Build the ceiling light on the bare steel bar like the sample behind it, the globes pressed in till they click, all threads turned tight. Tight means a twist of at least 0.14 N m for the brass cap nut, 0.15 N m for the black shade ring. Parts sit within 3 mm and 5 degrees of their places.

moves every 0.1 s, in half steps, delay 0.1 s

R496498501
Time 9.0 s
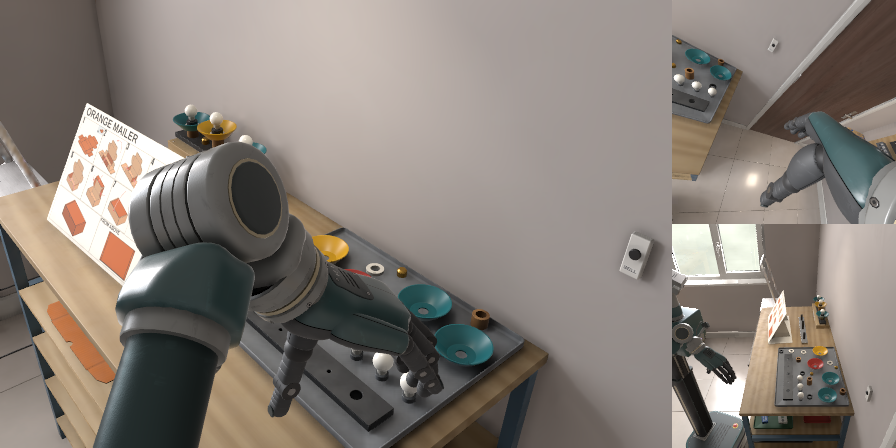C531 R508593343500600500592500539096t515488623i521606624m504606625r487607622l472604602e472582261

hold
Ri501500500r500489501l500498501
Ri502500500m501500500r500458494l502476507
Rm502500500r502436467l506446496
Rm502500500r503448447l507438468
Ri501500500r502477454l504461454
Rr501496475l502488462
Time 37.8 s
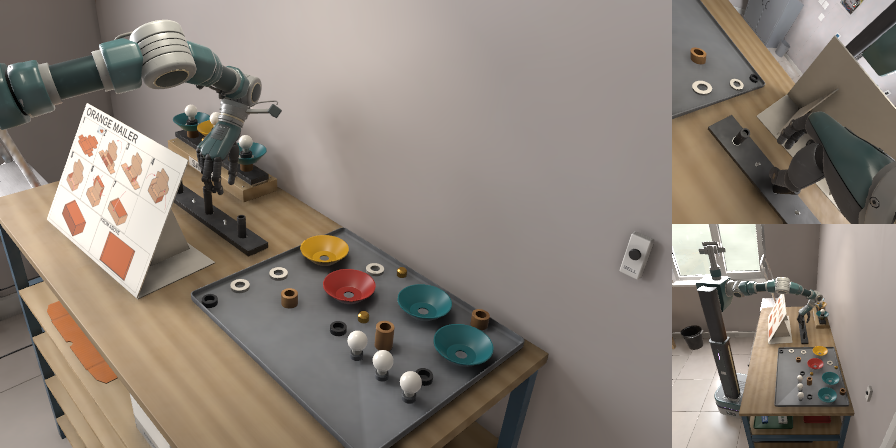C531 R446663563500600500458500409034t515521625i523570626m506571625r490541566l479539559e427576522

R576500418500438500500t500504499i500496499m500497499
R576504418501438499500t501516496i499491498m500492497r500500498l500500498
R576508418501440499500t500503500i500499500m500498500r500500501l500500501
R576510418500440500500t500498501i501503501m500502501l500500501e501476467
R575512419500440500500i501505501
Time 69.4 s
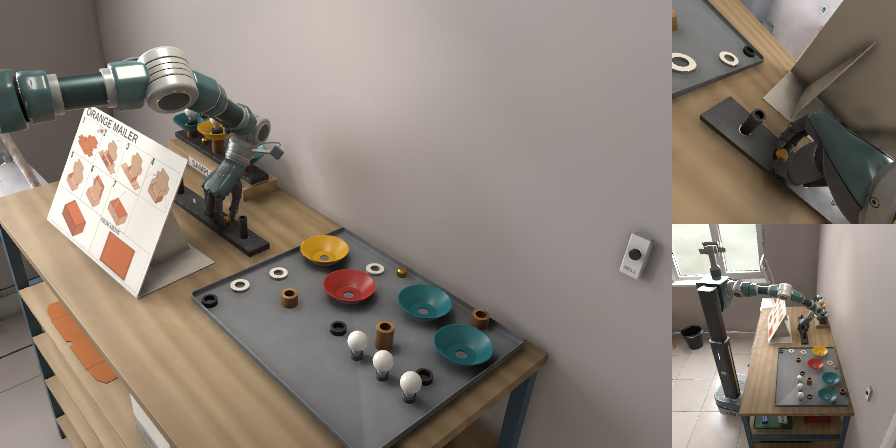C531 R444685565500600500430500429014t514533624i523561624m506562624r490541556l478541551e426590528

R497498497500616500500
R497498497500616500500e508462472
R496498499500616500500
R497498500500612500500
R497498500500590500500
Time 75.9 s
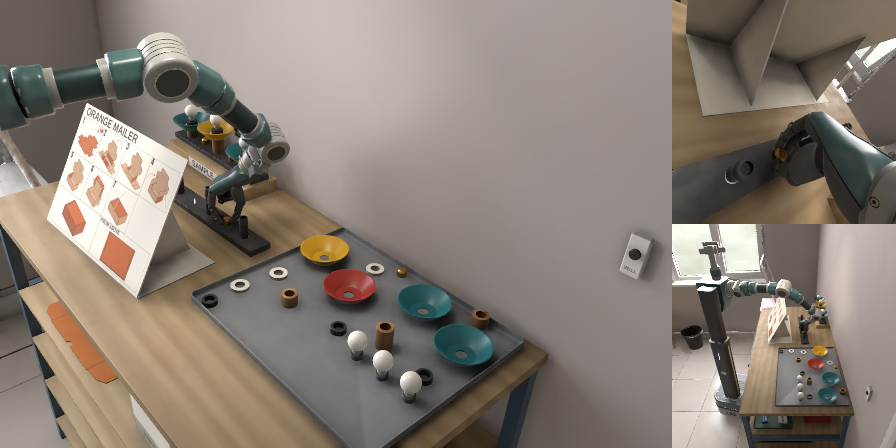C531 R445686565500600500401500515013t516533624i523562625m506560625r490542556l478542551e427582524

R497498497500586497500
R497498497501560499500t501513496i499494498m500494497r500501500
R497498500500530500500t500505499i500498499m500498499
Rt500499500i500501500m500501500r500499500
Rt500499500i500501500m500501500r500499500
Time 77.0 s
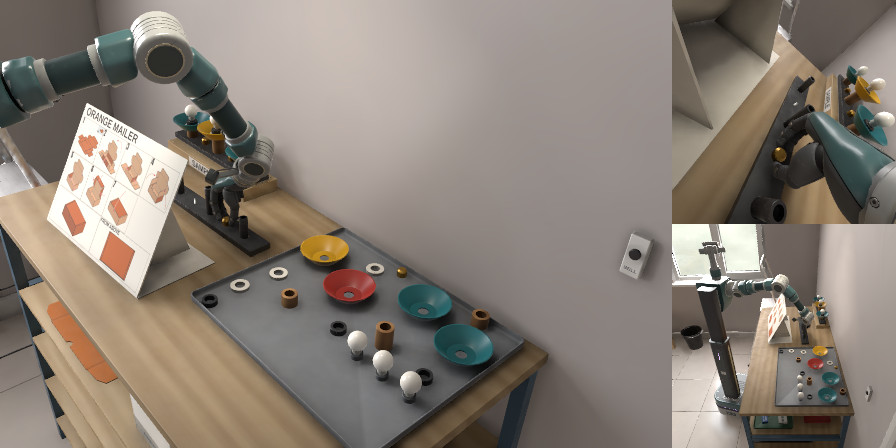C531 R445685565500600499432500573026t515527624i524568625m506567625r490541557l478541552e428572516

Rm500501500
Rr500500502l500499504
R499500499500498500500r500500502l500499504
R499500499500482500500r500500502l500499503
R497498497503460500500r500500502
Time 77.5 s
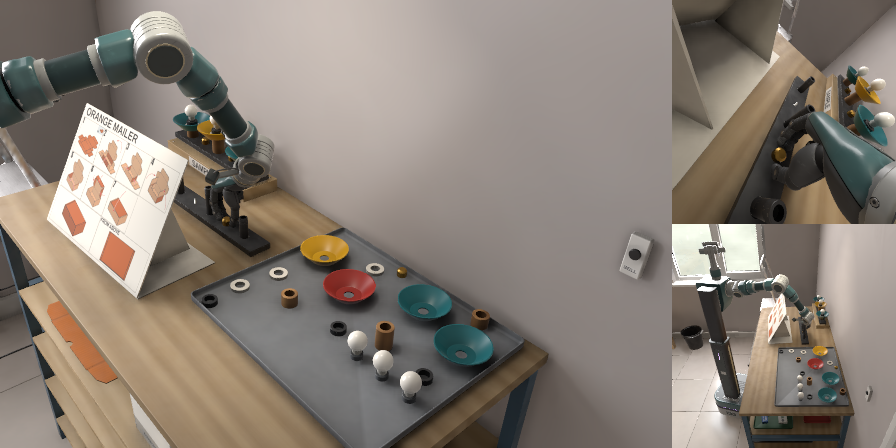C531 R445685565500600499432500573029t515525624i524569625m506569625r490540563l478539558e428572516

R497498500503432500500r500500502
R497500500500408500500r500500502
R497500500500398500500r500500502
R497500500500396500500
R499498499500396500500
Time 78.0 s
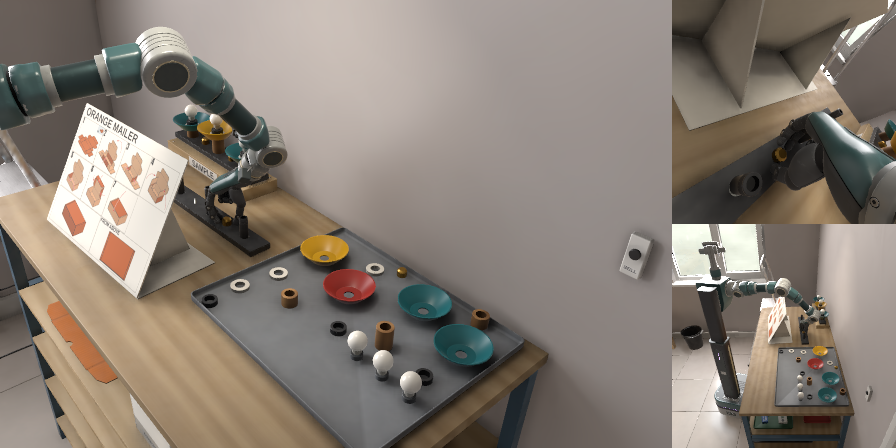C531 R445686565500600501401500516029t515525624i524569625m506569625r490540565l478539559e427581523

R497498497500396500500
R497498497500396500500
R497500497499396499500
R499500499499396499500
R497500497500396500500
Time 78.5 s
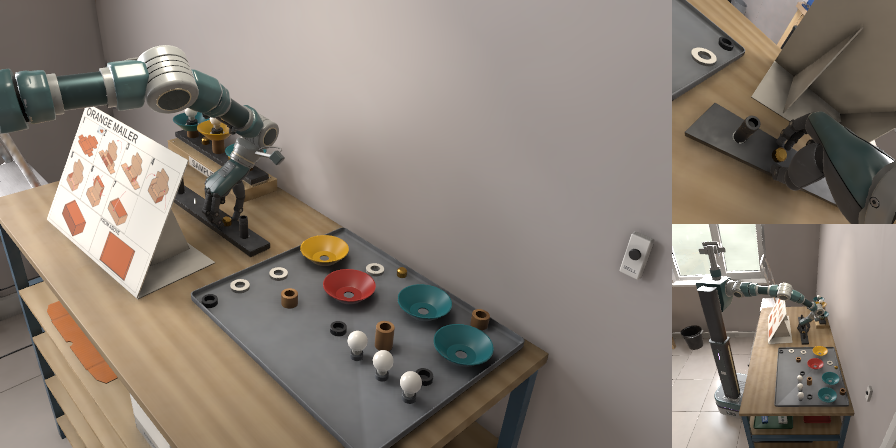C531 R445685565500600500429500429029t515525624i524569625m506569625r490540566l478539559e426591529

R497498497500396500500
R500498497501396499500
R499498499501396499500
R500498497503396500500
R499498496500396500500e505468480
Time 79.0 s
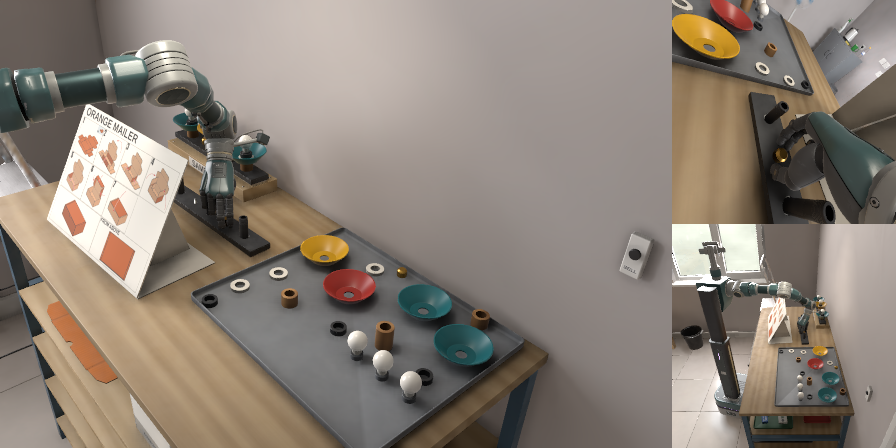C531 R445685565500600500517500401029t515525624i524569625m506569625r490540566l478539559e426587527

R499498496500402500500t500502500m500498500
R497498497500420500500t500501500i500501500m501500500
R500498497500444500500t500508499i500498500m500497499r500500498l501501499
R499500499500472500500t500502501i500497501m500498501r500501500l501500501
R499500499t500505499i500499500m500498500r500500499l501500500
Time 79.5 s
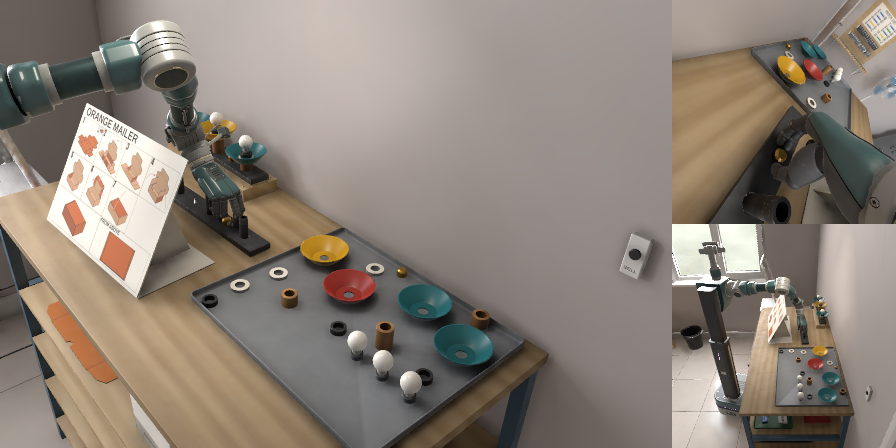C531 R444685565500600499582500442027t515527624i524569625m506568625r490540566l479539559e427577523

R499498499501500499500t501511497i499495499m500494499r500500498l500501498
Rt500498500i500499500m501500500r500500501l500500501
Rm500501501r500500501l500500501
Rm500502501
R501498496i500496500
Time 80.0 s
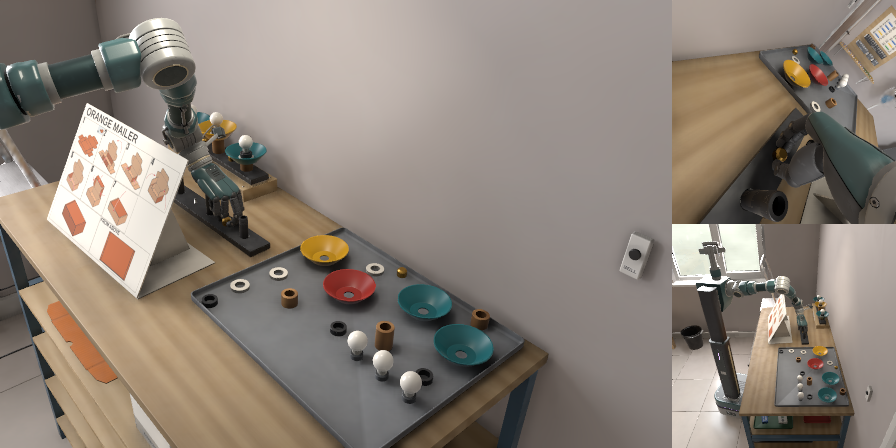C531 R444685565500600500584500446021t515530624i523565625m507565625r490540566l479539559e427577523

hold
Ri500495500
R497500497500504500500t500504500i500499500m500498500
R497500497500520500500t501512497i499497499m500494498r500500498l500500498
R499500499500540500500t500505500i500498500m500495500r500499500l500500501
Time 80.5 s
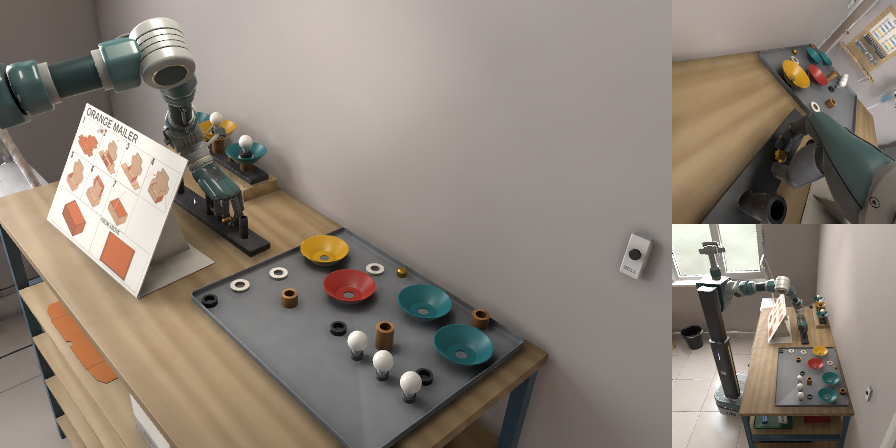C531 R445685565500600500583500445020t515528624i524561625m506565625r490540566l479539560e427577522

R500498500500568500500t500503499m500499499l500500501
R501498499500590500500t502510497i499494498m500498499r500500499l500500499
R500500497500602500500t504518494i499491497m499494497r500500497l501500497
R500500497499606499500t504519494
R497498497499604499500m499492497r500500497l501501497
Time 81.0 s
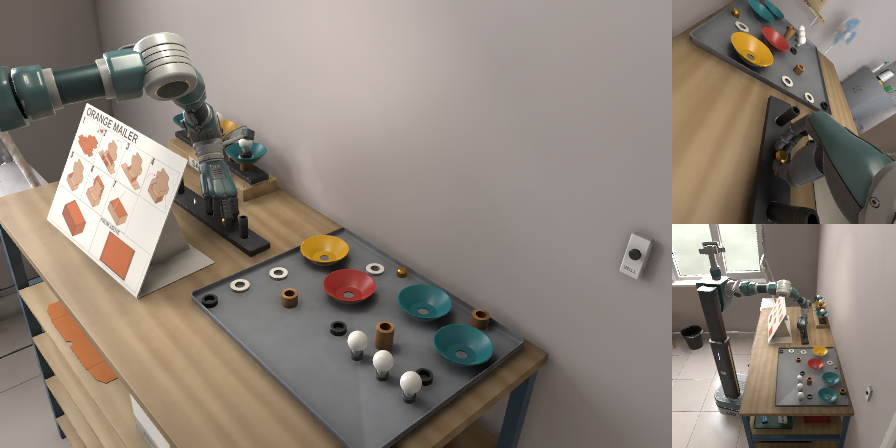C531 R445686565500600500533500406014t515531624i523559625m506562624r490540564l479539558e426585526

R497498497500604500500i498492497m500492497r500500497
R497498497500604500500l500500498
R499498496500604500500t502517494r500500497l500500498
R499498499500604500500l500500498
R499498499500604500500
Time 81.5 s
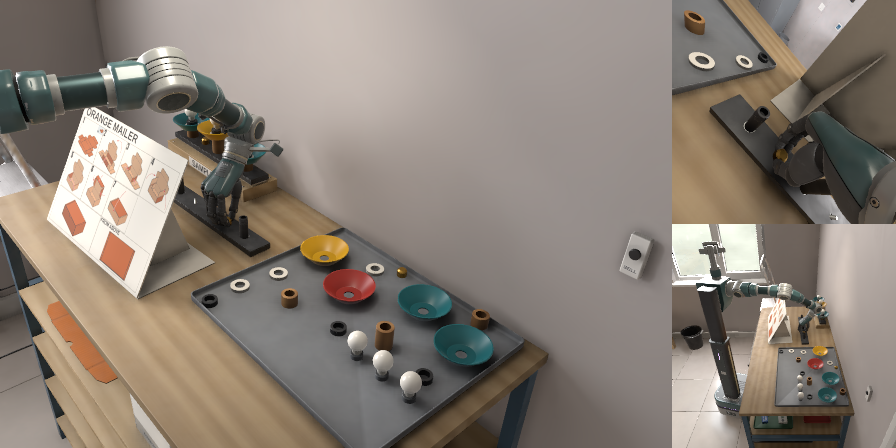C531 R445686564500600499434500424013t515532624i523559625m506561624r490540560l479540554e425591529

R499498499501604499500r500501498l500501498
R499498499501604499500
R499498499501604499500e509468476
R499498499500604500500m500491496r500501499l500501499
R497498500501604499500
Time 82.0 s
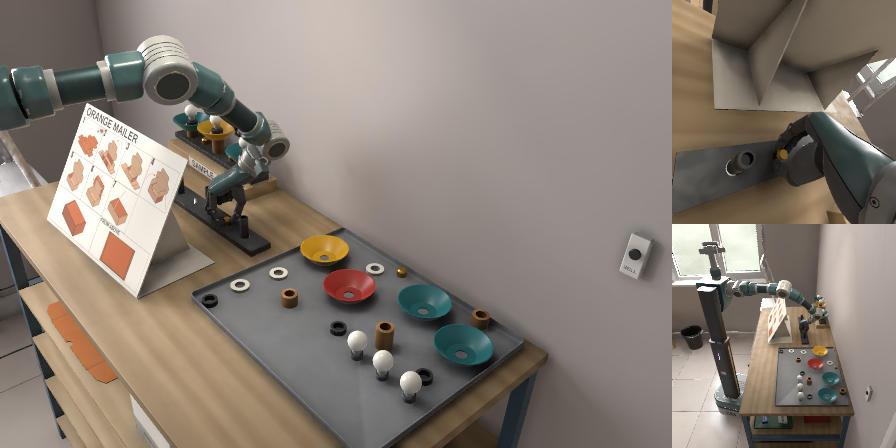C531 R445686564500600499400500500013t515533623i523559625m506562625r490540557l478541552e427584525

R499498499501600499500
R499498499501582499500t502516495r499501499
R499498499500558500500t501512497i499493498m499493498
R499498499500530500500t500504499i500498499m500497499r500501500
Rt500499500i500501500m500501500r501499501
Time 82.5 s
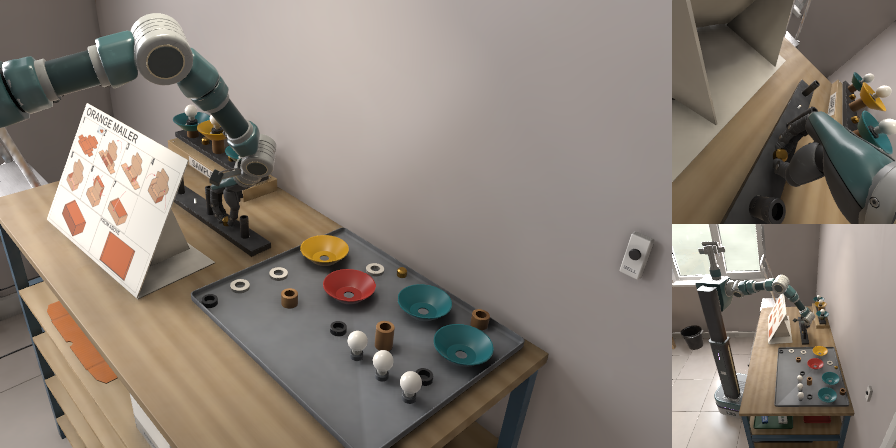C531 R444686565500600500429500571013t515533624i524559625m506562624r490542556l478541551e428573517

hold
Rt500498500i499501500m500501500
Rt500497500i499502500m500502500
Rt500494500i500506500m500505500r500500501l500499501
Ri500507500m500506500r499500504l500500503
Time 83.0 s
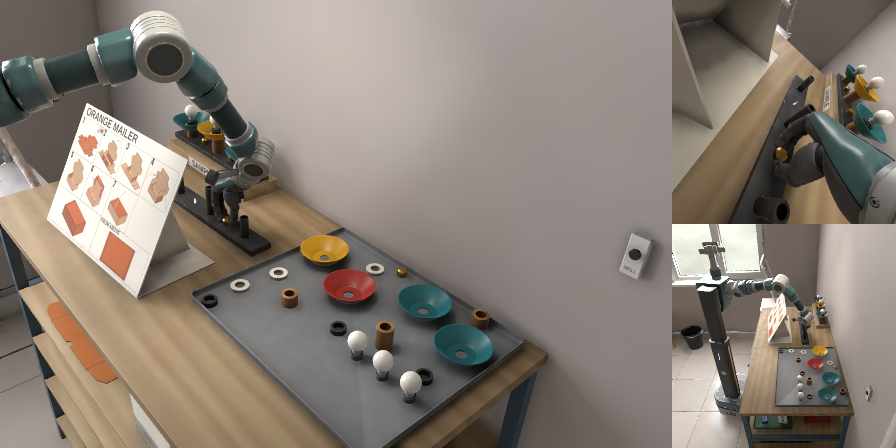C531 R445686564500600500433500574020t515530624i523564625m507565625r491541557l478541551e428572517

Ri500506500m500504500r499499504l500499503
Rt500498501i500502500m500501500r499500506l501497504
Rl501498504
Rr500501503
R497498500500496500500r500500502
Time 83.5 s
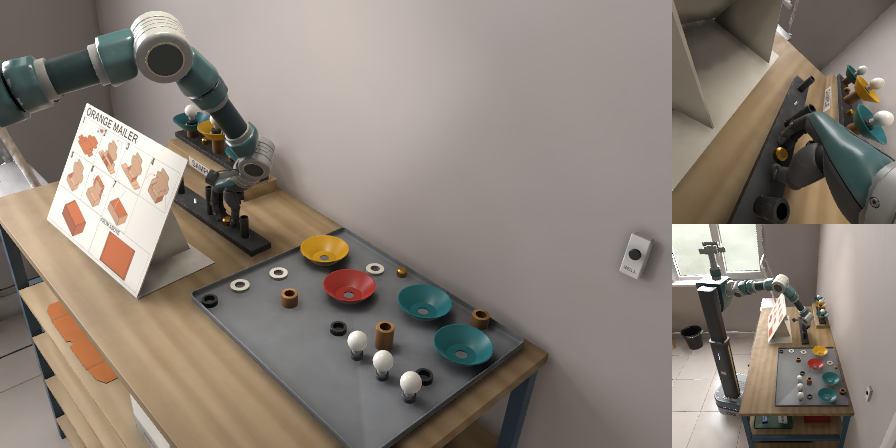C531 R445686564500600500432500574030t515525624i524570625m507570625r490540563l479539556e428572517

R497498500500482500500r500500502l500500502
R497500497500464500500
R499500499501438499500
R497498500501416499500
R497498500500406500500
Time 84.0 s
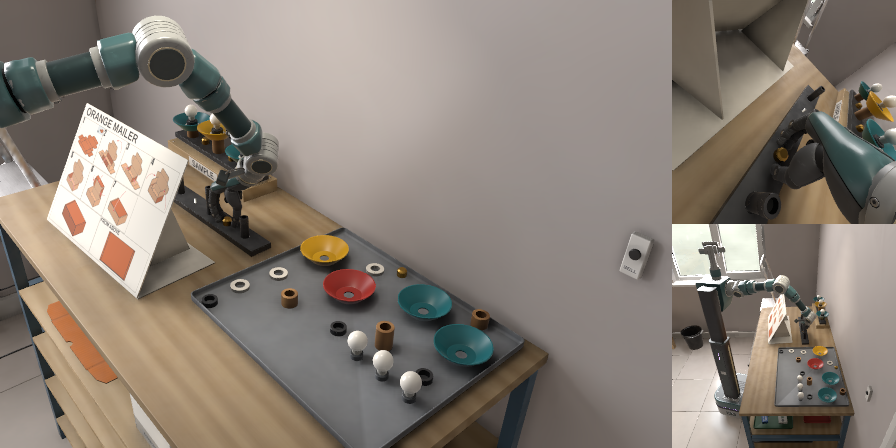C531 R445686564500600500416500554030t515525625i524569625m507570625r490540566l479539559e427575520

R499500499499406501500
R499500499500406500500
R497498497500406500500
R497498497500406500500
R497498497500410500500t500503500i500497500m500498500
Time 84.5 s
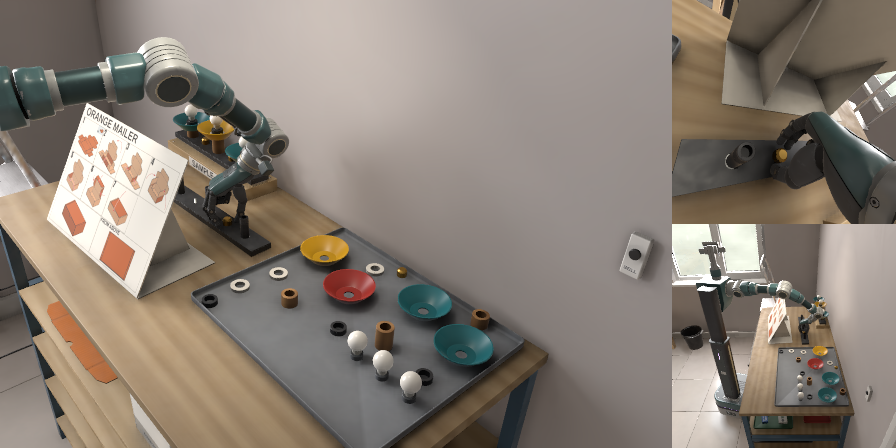C531 R445685565500600500404500471030t515525625i524569625m507570625r490541566l479539559e426587527

R499498499500426500500t500505499i500498500m500499500
R499498499500448500500t501511498i499495499m500496499r500500498l500501499
R497500497499474499500t500502500i500499500m499500500r500499500l501500500
Rt500507498i500496499m500497499r500500499l500500499
R499498496500500500500t499497501i501501501m500499501r500500501l500500501
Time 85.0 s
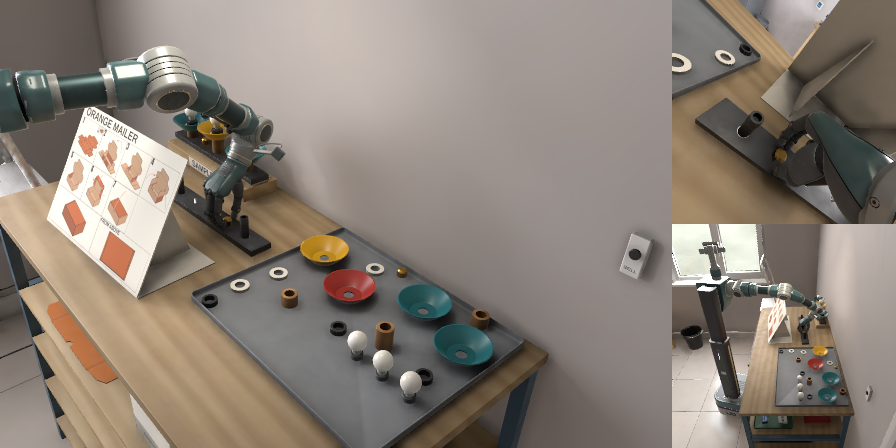C531 R445685565500600500435500424021t516530624i523565625m506567625r490540565l479539559e425591529

R499498496t499497500i500501500l500500501
Rt499496501
Rt500498500
hold
Rt500506500i500496501m500495500
R499500499i500496500
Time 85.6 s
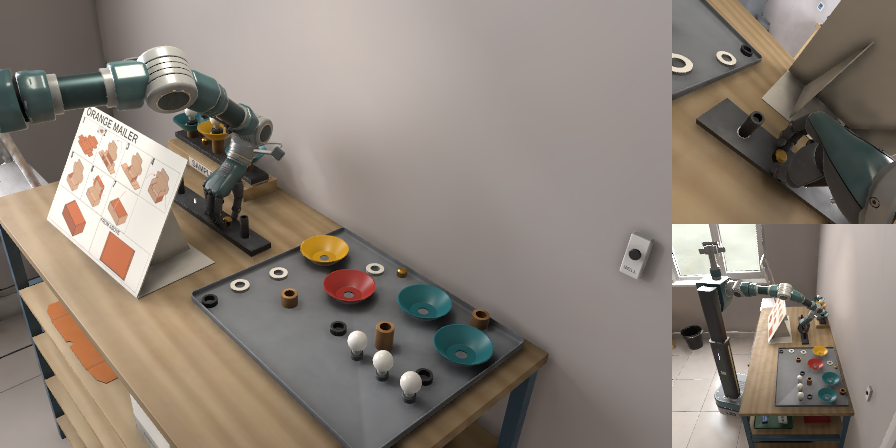C531 R445685565500600500436500424024t515527625i523566625m506566625r490540566l479539560e425591529

Ri500495500m500495500
R497500497t501504499i500498499m500499499
Rt501515495i499494498m499494497r500500498l500500498
Rt503525490i498490496m499489494r500500497l501500497
hold
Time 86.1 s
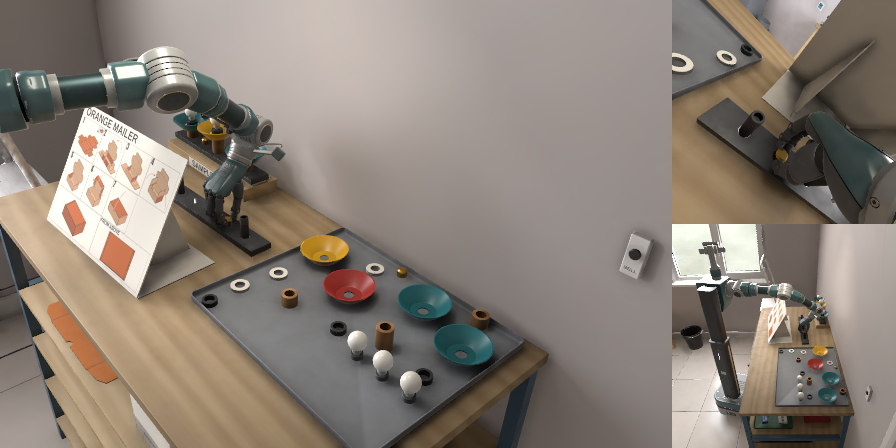C531 R445686565500600500435500424014t515532624i523561625m506562625r490540565l478539559e425591529

Rt502526489i498489496m500487494r500500497l501501497
R496498496500508500500t502527488i499488496r500500497
R497498497500520500500l501500498
R499498496500536500500t501523490i499490496m499488494r500500497l500500498
R499498496500554500500t500517494i498493498m499490496l500500498
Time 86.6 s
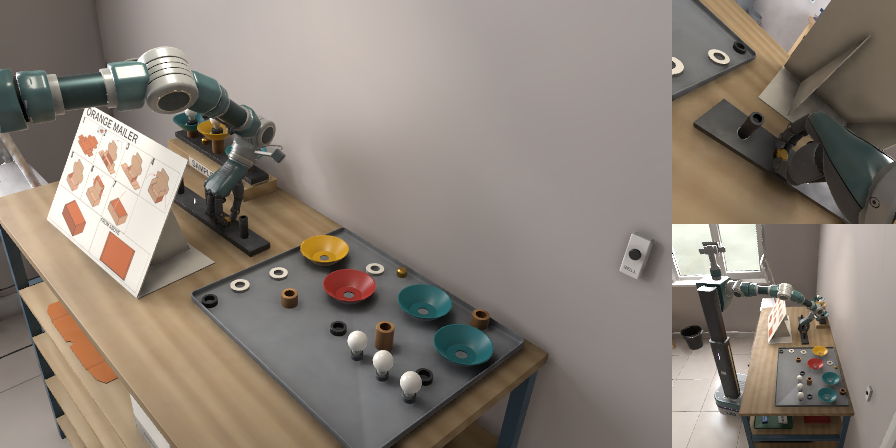C531 R445686565500600500425499433012t515534624i524559624m507562625r490540561l479540555e425591529

R500498497501566499500t502517494i498495498r500501497l500500498
R499498499500570497500r500501497l500501498
R499498499499570499500t506519493i499494498m499488495
R499498499500572500500t507522492i499493498m499486494r500501498e507486484
R500498497500572500500t508525490i499491497m499484493l500501499
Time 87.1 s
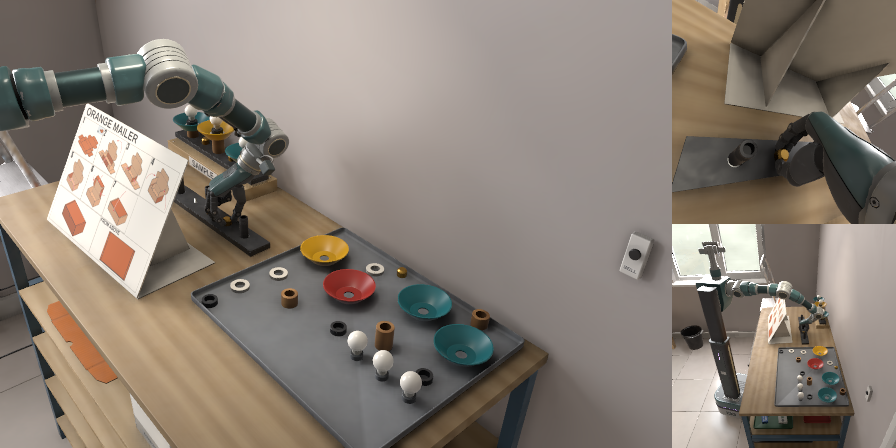C531 R445686564500600499401500483012t511534623i523559624m506563625r490541557l479541552e426587527

R499498496501570499500t508525489i498490496m499483492r499501499
R499498496501562499500r499502499
R499498496501546499500t508524490
R497496497500528500500
R499496499500512500500
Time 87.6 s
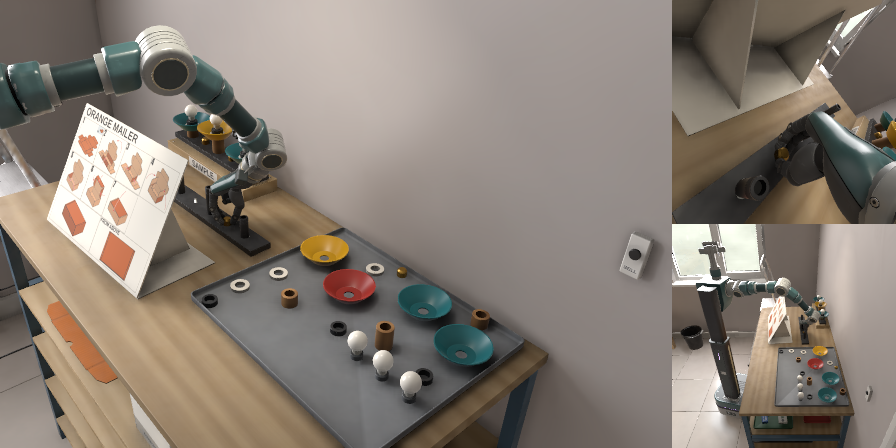C531 R445686564500600500406500535011t512535623i524559624m504563625r490543556l478542551e427579522

hold
Rt509522491m501485493
hold
Rt509520492i498491496m501486493
hold
Ri497491497
R496496499
Rt509521491i497490496
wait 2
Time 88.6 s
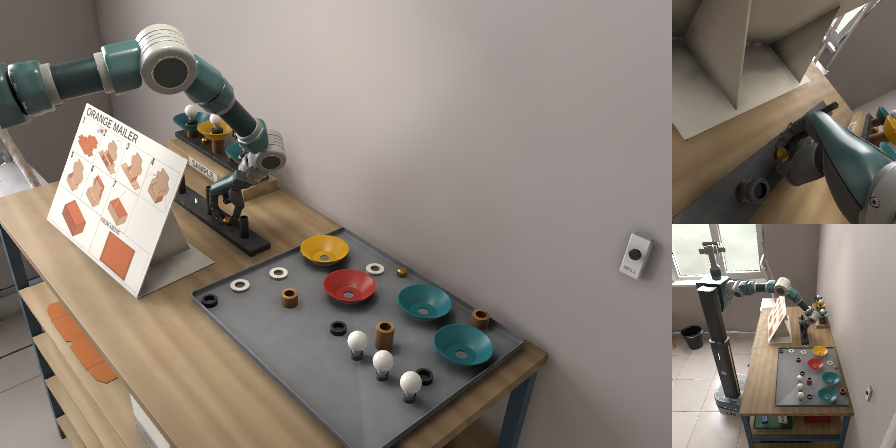C531 R445686564500600500407500537012t513534623i524559624m506562625r490543556l478542551e427579521

R499494499t504511497i499495499m500493497
Rt499500500i500500501m500500501
Rt500499500i500501500m500501500
R499496499500494500500t500499500i500502500m500502500
R497498500500454500500t500499499i499502499m500502499
R497498500500410500500t500501499i499500499m500499499
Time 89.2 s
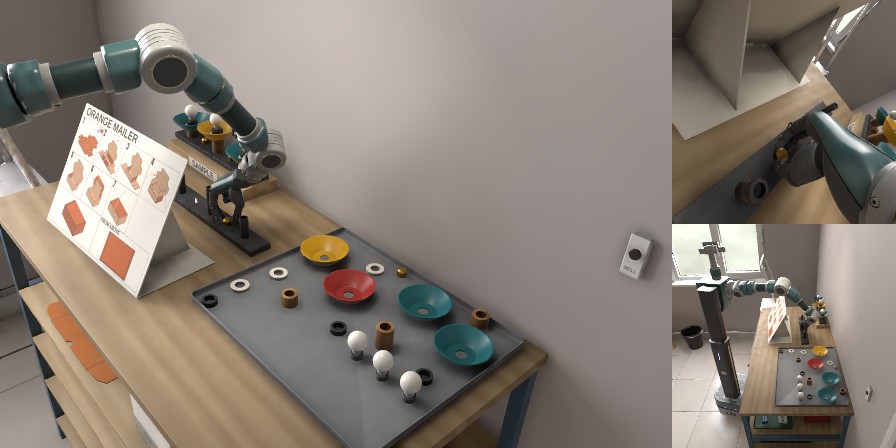C531 R445685564500600500407500536016t513532624i524562625m506565626r490543556l478542551e427579522

R497500500500390500500t500498500i500502500m500502500
R497500500500394500500t500498500m500501500
R499498499500432500500m500501500
R499498499500472500500
Rt501498501r500499502l500499501
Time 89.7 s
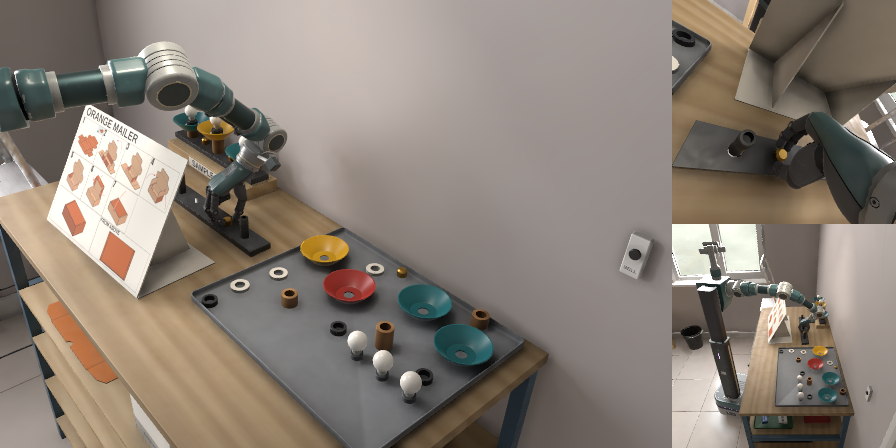C531 R445685565500600500409500459020t513530623i524564625m506566625r490543556l478542551e426589528

Rt502498501i500501500r500498506l501498505
R497498497r500498504l500499504
Ri500502500r500498507l500499503
Rt501504500i500497500m500495500r500499506l501499505
R499500496
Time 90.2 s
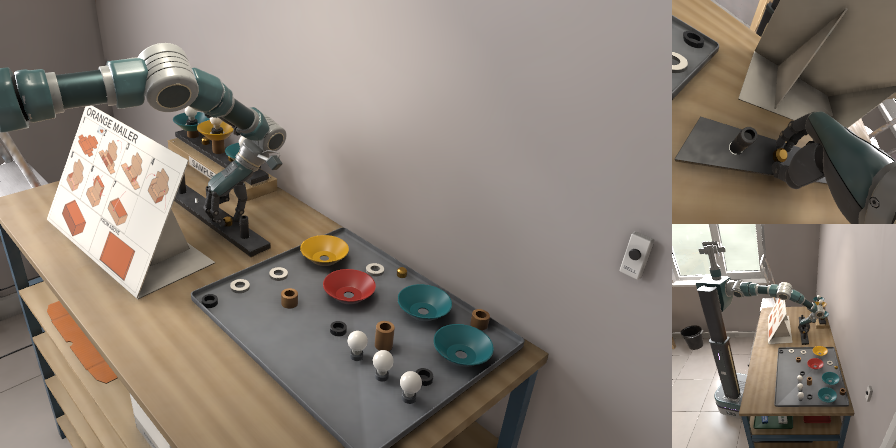C531 R445685565500600500410500456023t515528624i524565625m506566625r490541561l478540555e426589528

Rt500504500
Rt500503501i500497501m501500500
Rt501505499i499499500m500496499
Rt502519493i498493497m500490495r500500497l500501498
Rt503529487i498487494m499484492l501500497
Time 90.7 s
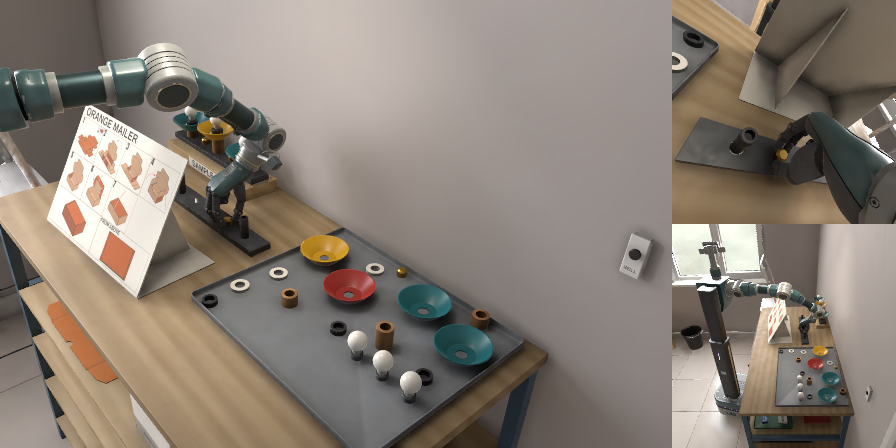C531 R445685564500600500410500456016t515532625i524561626m506564626r490540566l479539559e426589528

Rt502522491i499491496m499487494
R497498497500506500500t503522491i498490497m499486494r500500497l501501497
R497498497500514500500t503524490m500485494l501500497
R497498497500526500500t503522491m500486494r500500497
R497498497500536500500t504525489i498489496m500484493r500500497l500500498
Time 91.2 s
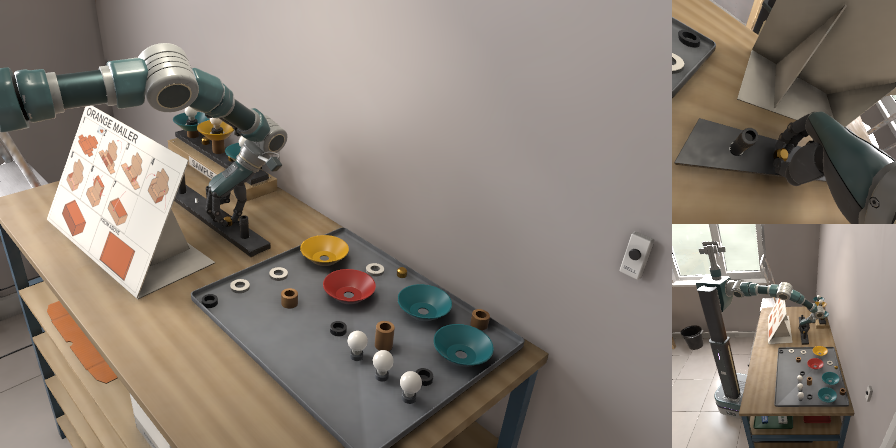C531 R446686564500600500408500460012t514534623i523559624m505562625r490540562l479540555e426589528

R497500497500544500500t506529487i498488495m500482492l500500498
R497500497501548499500t507532485i498487495m500480491r500501497
R497498497500548497500t508532485i498488495l500501498
R499498499499546499500t505529487i498491497r500501498
R499498499500540500500t503525490i499495499m498481492r500501498
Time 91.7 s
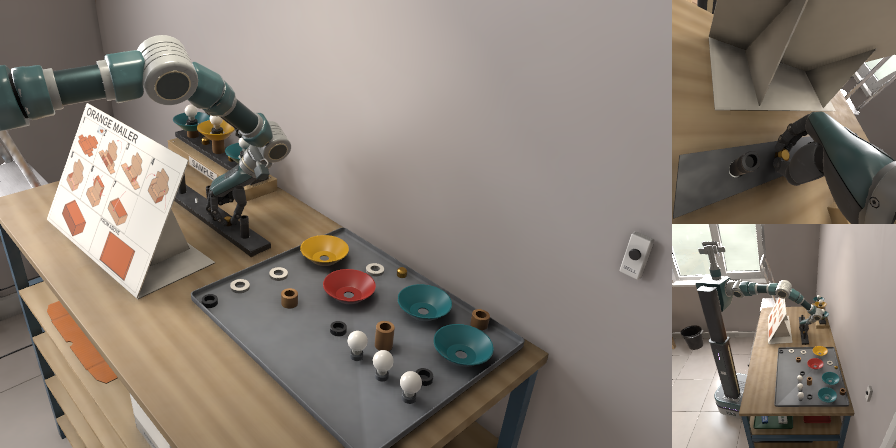C531 R445686564500600500400500497009t515535623i523555623m507563625r490541558l479540552e427584525

R499498499500532500500t503524490i499497499m498482492l500501499
R499500499500520500500r500501499
Rt505522491i499498499m498483493r500502499l500501500
Rt505519493i499500500m497484494
Rt506517494i500501500m497485494
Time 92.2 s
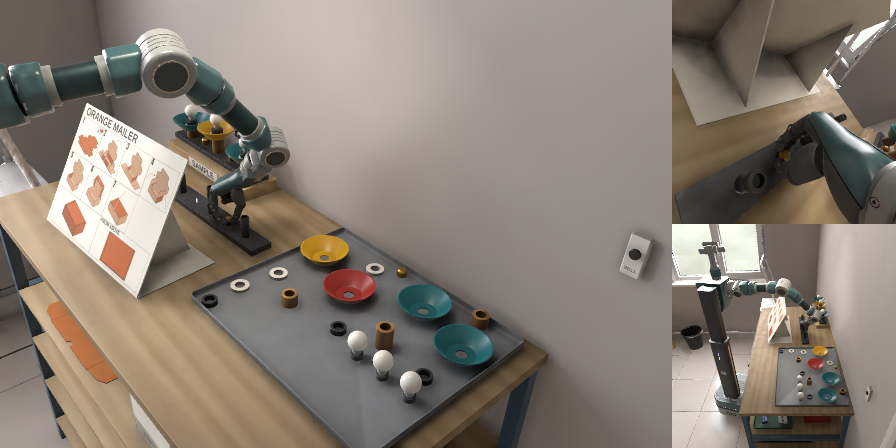C531 R445686564499600500402499521009t513535623i523555623m508564626r490542556l478541551e427581524

Rm498485494
R497498500t503509498m500492497
Rt494496501m501501500
Rt493494501m501503500
R499498499t493494500i500502500m501503500
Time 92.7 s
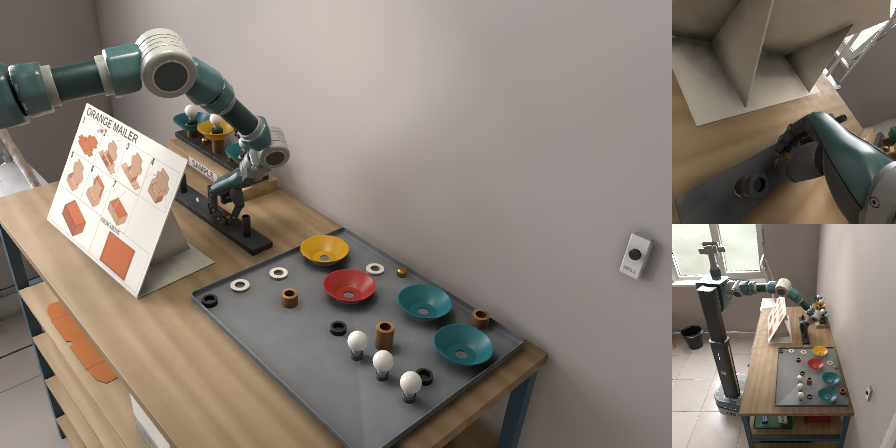C531 R445686564499600500402499521005t520539623i523555623m506563626r490543556l478542551e427581524

R497498500501484499500t496495500i500503500m501503500
R497498500501456499500t498496500i500504500m501503500
R496498501500436500500t499496500i500504500m500503500
R496498501500430500500t499497500m500501500
R497500500500444500500
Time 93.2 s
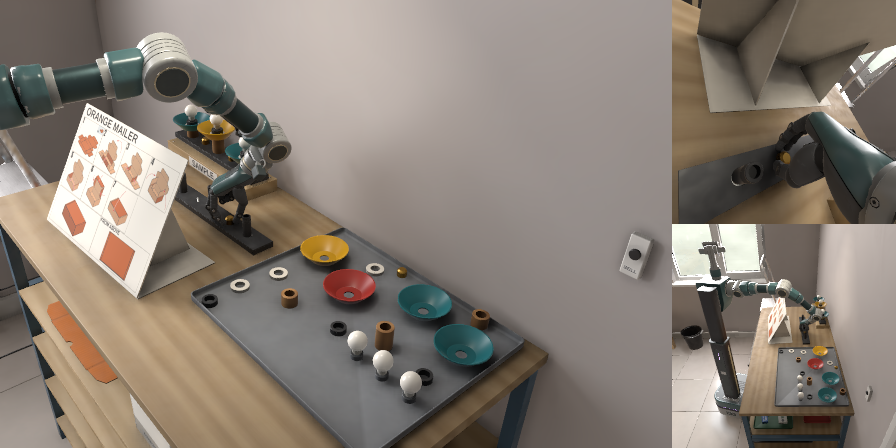C531 R446685564500600500400500494019t514530623i523559623m507568626r490543556l478542551e426584526

R497500497500472500500t499499500
R497498497
hold
Rt499501499
hold
Rt500502499
R494500497t500502500
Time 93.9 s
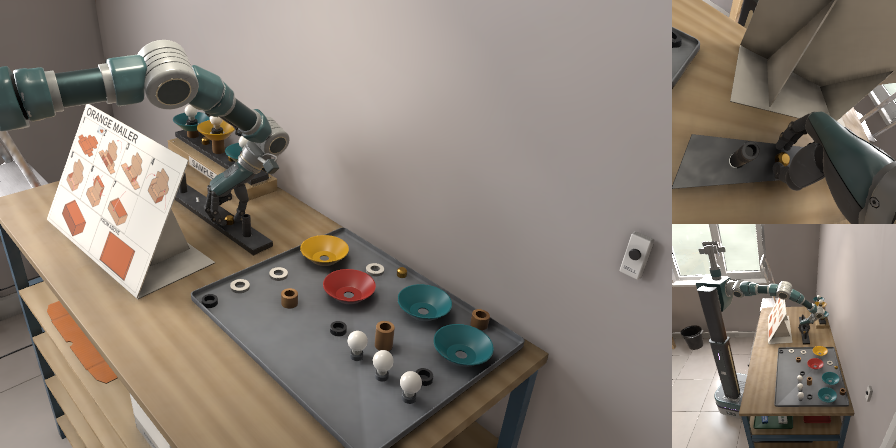C531 R446685564500600500405500470022t513528623i523561623m507568626r490543556l478542551e426588527

Rt500502500
R497500497
Rt500503500
hold
R496498499t500499500i500504501m500503500r500499502l500499501
R496488499t501497501i500506502m500502500r500496504l500500503
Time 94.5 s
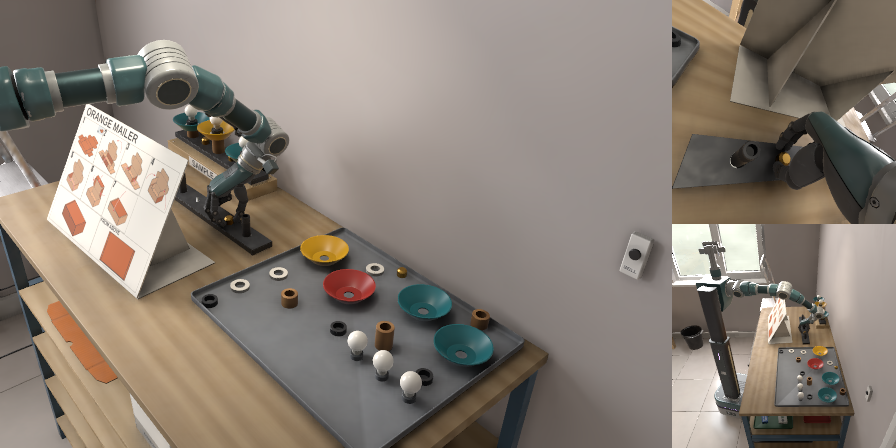C531 R446686564500600500405500470021t513529623i523561623m507568626r490543556l478542551e426588527

R497480500t502496501i501507502r500499505l500499503
R500476503t502496501m499499499r500499503l501498506
R502480507t501498500r499501505
R503496508t500499500i500501500l500500503
R501514504i500501500l500500502
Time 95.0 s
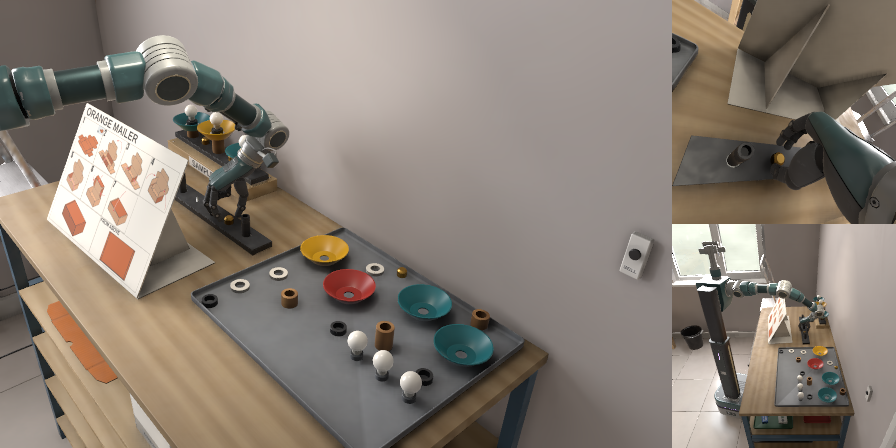C531 R446681566500600500405500470029t515524624i524568625m506569625r490541562l479539557e426586527

R500522500r500500502
R497520497t500503500i500497500m500498500r500499502l501499502
R497510497t500508500i500495500m500492500
Rt500505500i500495500m500491500
Rt500504500i500495500m500495500
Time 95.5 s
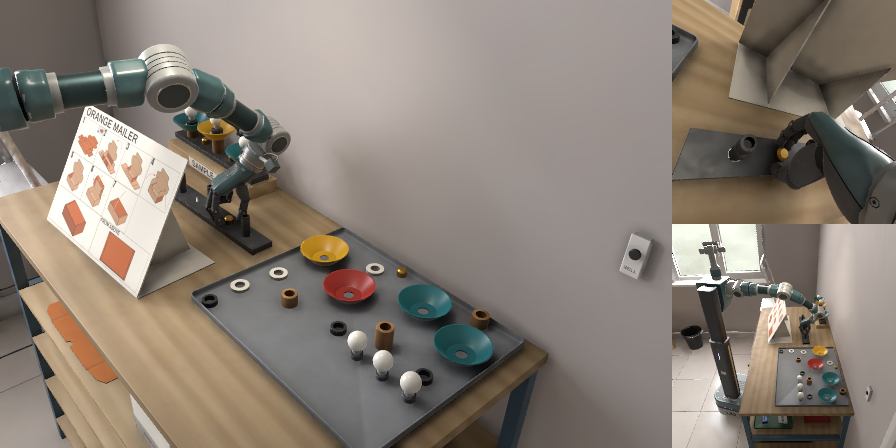C531 R446686566500600500405500470025t515527624i524566625m506567625r490540566l479539560e426590528

Rt500504500i500495500m500501500
hold
Rt500499500i500499500m500498500
Rt501511496i498493497m500491497r500500499l500501498
Rt503524490i497486495m499484494r500500497l501500497
Rt504530487i497484494m499483492
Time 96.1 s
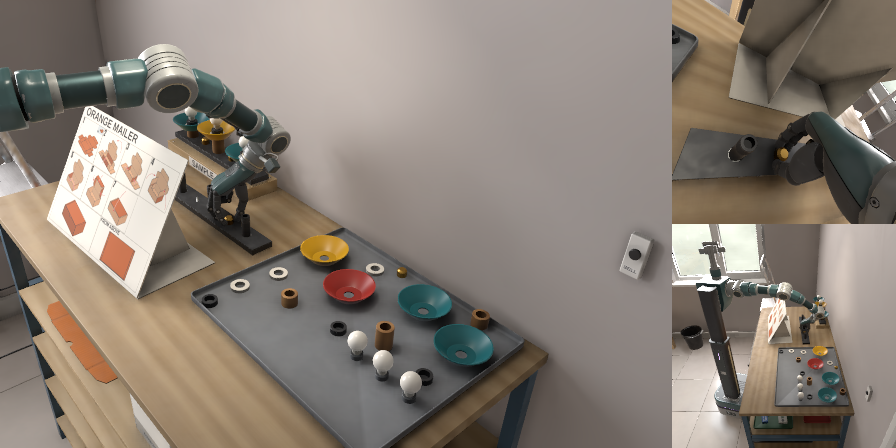C531 R446686566500600500405500470015t515532624i524561626m506564626r490540566l479539560e426590528

Rt503527488i498486494r500500497l501500497
Rt503528487i498486494r500500497
Rt504530485i497485493m500482491l500500497
Rt503527487i497487495m500483492r500500497l500500498
Rt502520492i498491497m500486494l500501498
Rt502522491r500501497l500501498
Rt501520492m501487494l500501498
